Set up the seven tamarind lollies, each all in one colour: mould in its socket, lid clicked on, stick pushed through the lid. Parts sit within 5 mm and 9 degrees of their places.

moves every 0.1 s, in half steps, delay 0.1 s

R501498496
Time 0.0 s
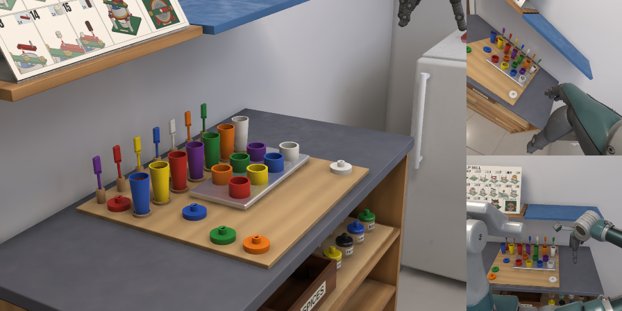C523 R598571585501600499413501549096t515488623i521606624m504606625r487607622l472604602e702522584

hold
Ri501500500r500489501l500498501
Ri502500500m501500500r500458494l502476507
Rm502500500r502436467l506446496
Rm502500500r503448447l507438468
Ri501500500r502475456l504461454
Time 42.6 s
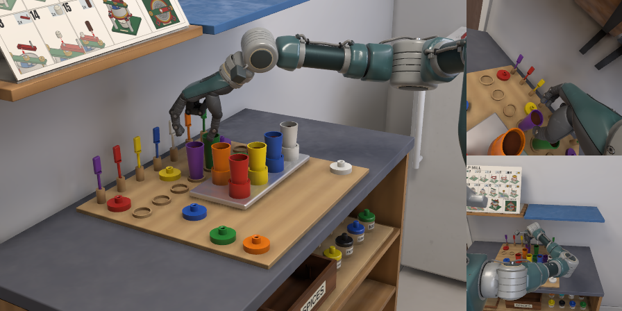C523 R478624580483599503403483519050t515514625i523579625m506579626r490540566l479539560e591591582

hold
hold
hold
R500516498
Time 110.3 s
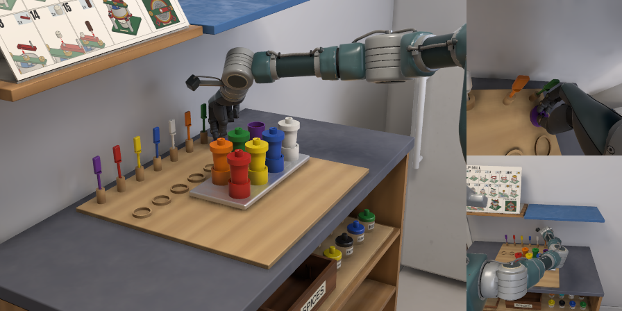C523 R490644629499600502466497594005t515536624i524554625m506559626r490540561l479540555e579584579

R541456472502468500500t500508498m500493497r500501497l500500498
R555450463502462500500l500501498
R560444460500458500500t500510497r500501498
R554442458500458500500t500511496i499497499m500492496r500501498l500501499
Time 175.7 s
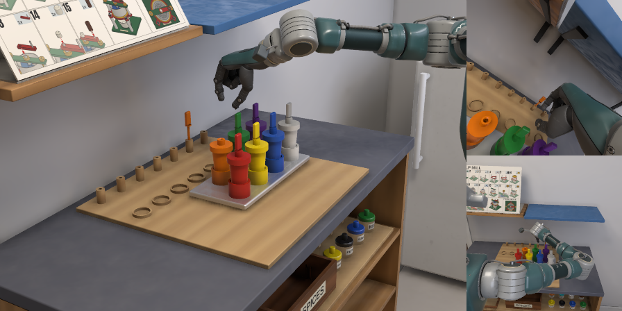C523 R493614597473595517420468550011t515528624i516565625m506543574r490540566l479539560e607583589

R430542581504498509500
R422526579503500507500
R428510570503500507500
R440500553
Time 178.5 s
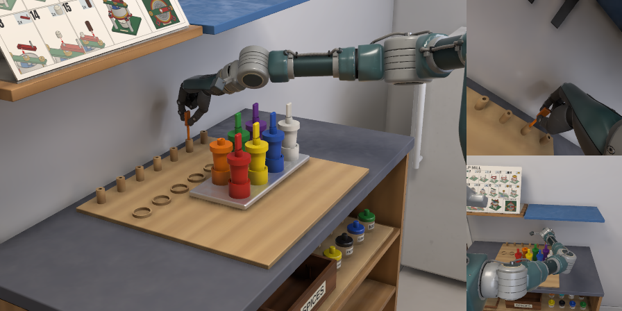C523 R471630620467592520421461548000t515537624i516557625m506544572r490540564l479539557e587588582

R501470496i501492498m500500497r500500497
R502460498m500500497l500500497
R502462498m500500497r500500497l500500498
R503472495
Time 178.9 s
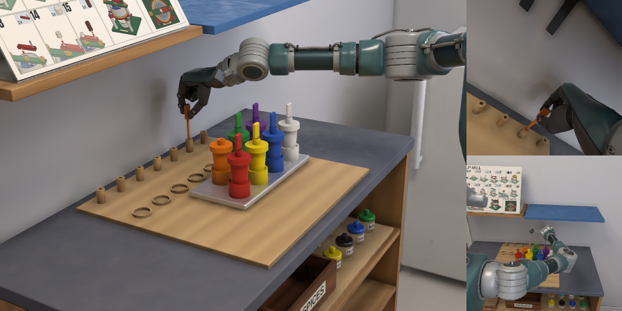C523 R471624620467592520421461548000t515537624i516556625m506544568r490540561l479539554e588586583

R502480492m500500497r500501497l500501498
R507490487
R512494480
R521500470t501509497m500500497r500501498l500501499
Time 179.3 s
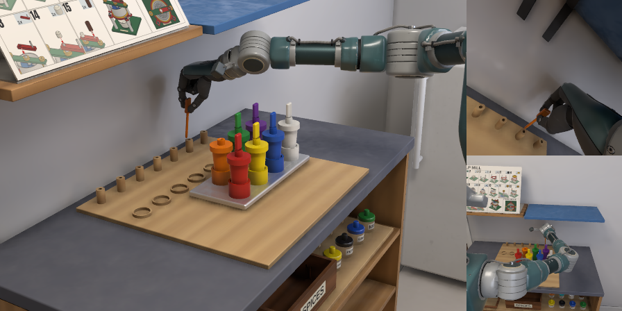C523 R472621618467592520421461548000t515537624i516556625m506544566r490541558l479540552e590585584

R527500461
R533502444498500498500
R542500427m500501499r499501499l500501499e541504511
R548494410498500498500
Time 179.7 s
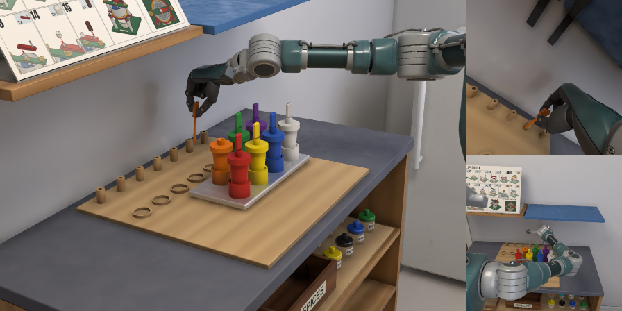C523 R479622608468593520421462548000t515537624i516556625m506544563r490542557l478541551e597587585

R552484401498500498500
R544464401497498495500
R530440406
R516422414497500495500
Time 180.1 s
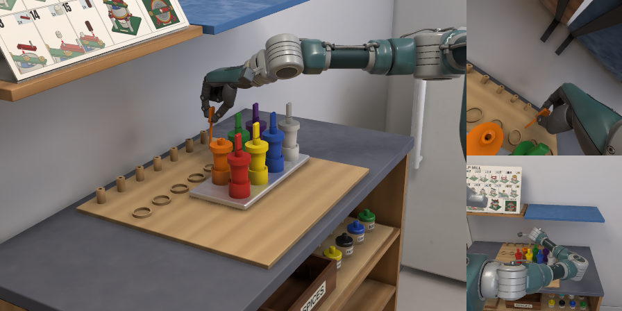C523 R488616589469593518420464548000t515537624i516556625m506545563r490542556l478542551e603586587

R514418417
R514428423e477472503
R518450436498498498500
R515472456
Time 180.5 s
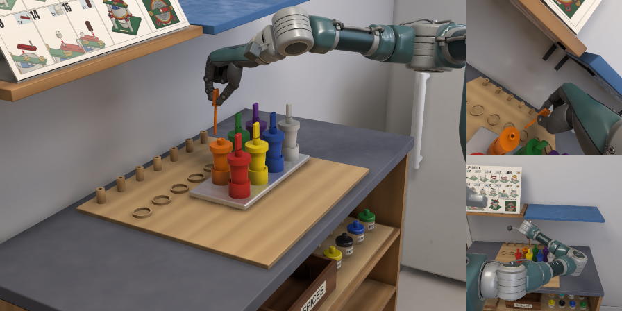C523 R490603576471594518420465549000t515537624i516556625m506545563r490542556l478542551e600583587

hold
hold
R500500498
hold
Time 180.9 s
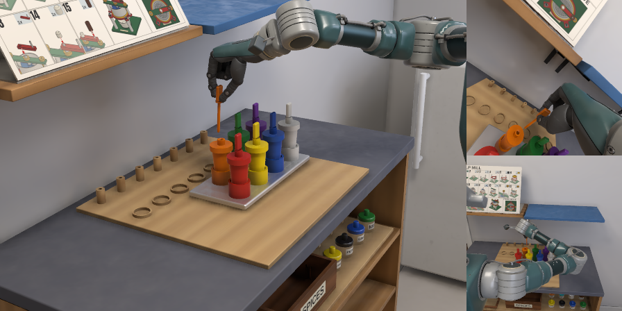C523 R492601572471594517419467548000t515537624i516556625m506545563r490542556l478542551e599582588

hold
R501502486497500493500
R501506476494502489500
R501506478
R500508490
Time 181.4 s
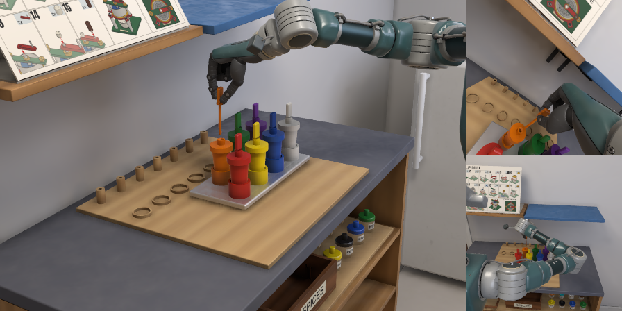C523 R492602570476596515418472550000t515537624i516556625m506545563r490542556l478542551e596581587

R500510498
R502516498
R500524498
R500534498
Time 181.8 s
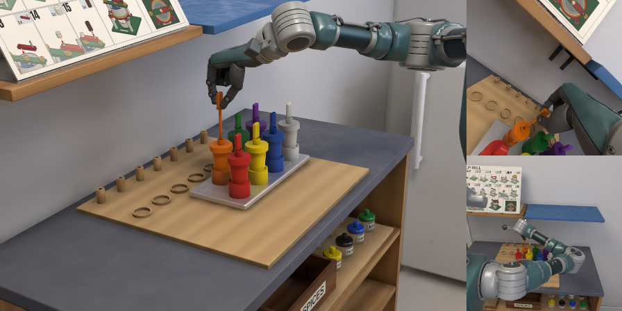C523 R492605569476596515418472550000t515537624i516556625m506545563r490542556l478542551e596583587

R500544498
R501552496
R501550496
R500544498
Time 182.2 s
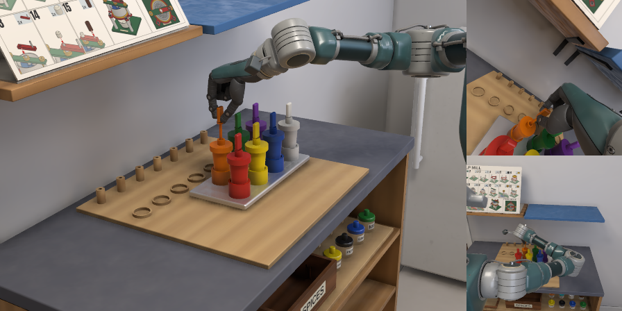C523 R492614569476596515418472550000t515537624i516556625m506545563r490542556l478542551e598587586

R500532498
R501522496
R501510496
hold
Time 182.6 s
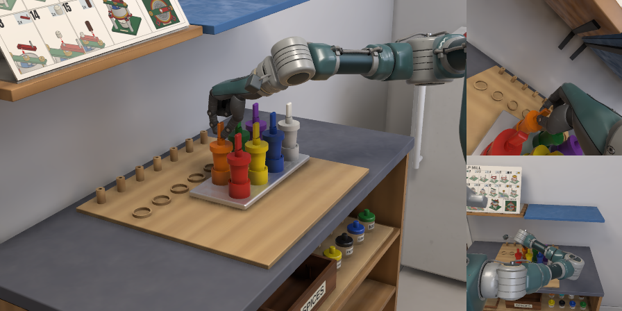C523 R492620569476596515418472550000t515537624i516556625m506545563r490542556l478542551e599590585

hold
Rt501506498i501495498r500501500
Rt500502499i500498499r500501500
Rt500499500i500501500r500499500
Rt500498500i500501500r500499500
Rt500498500i500502500
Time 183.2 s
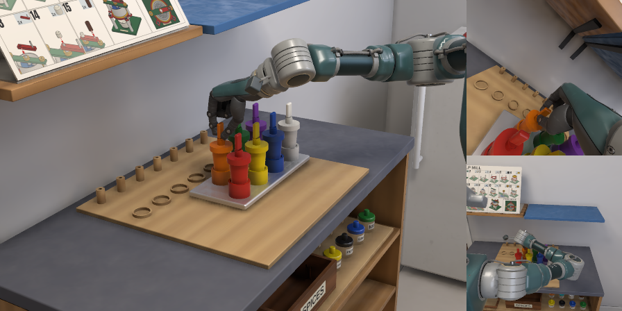C523 R492620569476596515418472550000t515537624i516558625m506545563r490542556l478542551e599590585

Rt500497500i500502500
Rt500494500i499506500m500500502r500500501l500499501
Rt500492501i499506500m500501504r500498503
Rt500494501m500500505r500499506l501498505
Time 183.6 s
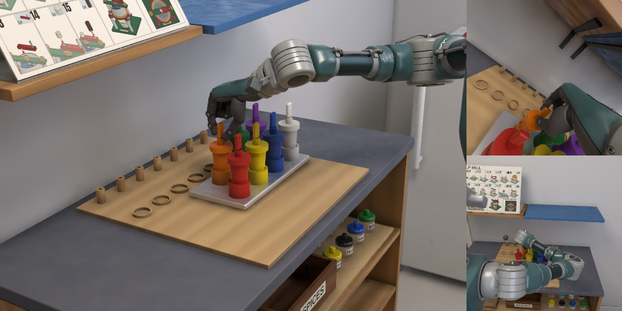C523 R492620569476596515418472550008t515531624i515563625m506545565r490541557l478541552e599590585

Rt500498500m500499507l501499503
Rr500500503l500500504
R500496498m500500503r500500502l500499504
R500490498m500500502r500500502l501499504
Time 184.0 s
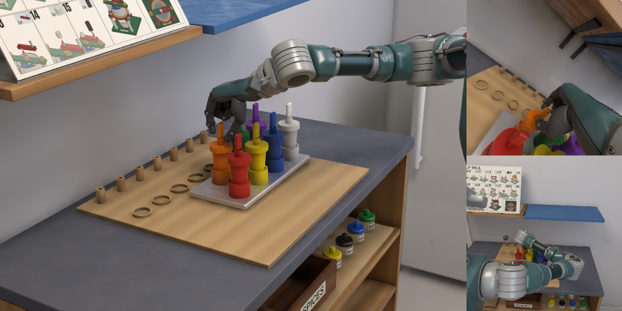C523 R492620569476596515418472550011t515529624i515565625m507544571r490540562l478540556e599590585

R501480496m500500502r500500502
R503468497r500500502e499480506
R511456498m500500502r500500502l500500501
R523448505
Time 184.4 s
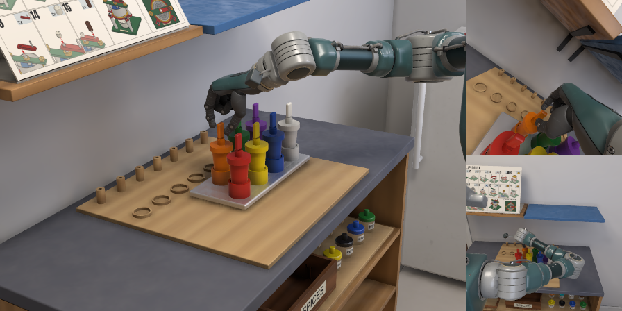C523 R493614569476596515418472550010t515529624i515565625m507544573r490540565l479539559e599586586

R547440512
R572438519
R591448524
R600464528
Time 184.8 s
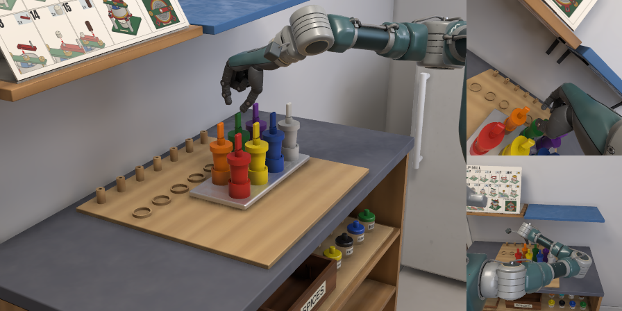C523 R505603573476596515418472550010t515529624i515565625m507544574r490540566l478539560e610580590

R604478528
R606484529
R604492528
R598496527
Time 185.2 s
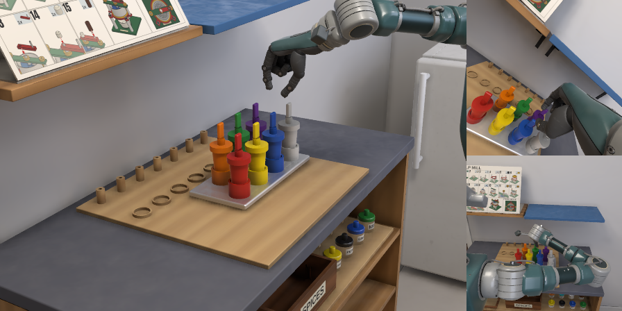C523 R524600579476596515418472550010t515529624i515565625m507544574r490540566l478539560e628575591

R581498521
R558498514
R531498507
hold
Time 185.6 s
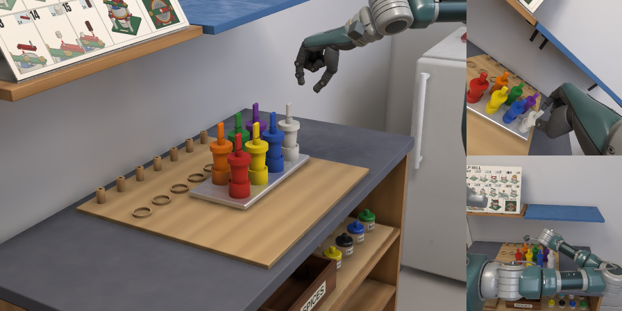C523 R539599583476596515418472550010t515529624i515565625m507544574r490540566l478539560e651564586

R500500498
hold
hold
hold
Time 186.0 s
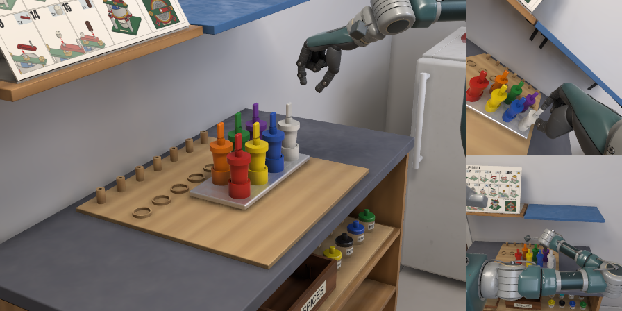C523 R539600583476596514418472550010t515529624i515565625m507544574r490540566l478539560e651563586

hold
hold
hold
hold
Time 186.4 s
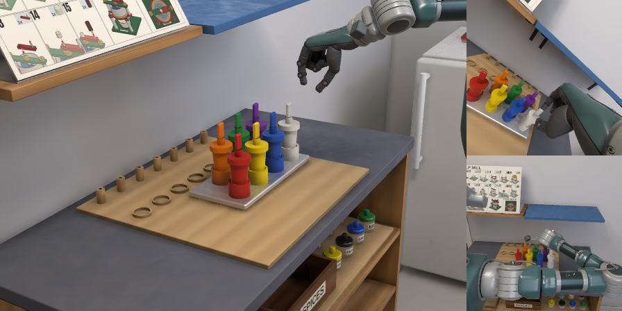C523 R539600583476596514418472550010t515529624i515565625m507544574r490540566l478539560e651563586

hold
hold
hold
hold
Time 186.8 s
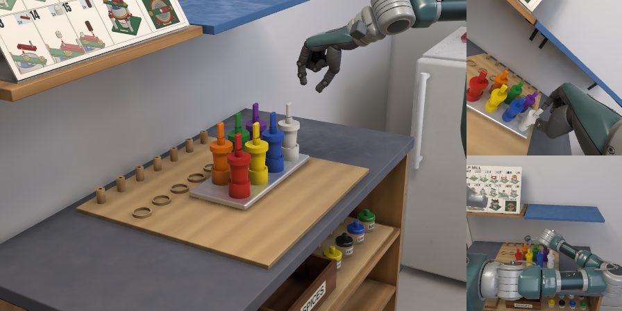C523 R539600584476596514418472550010t515529624i515565625m507544574r490540566l478539560e651563586

done
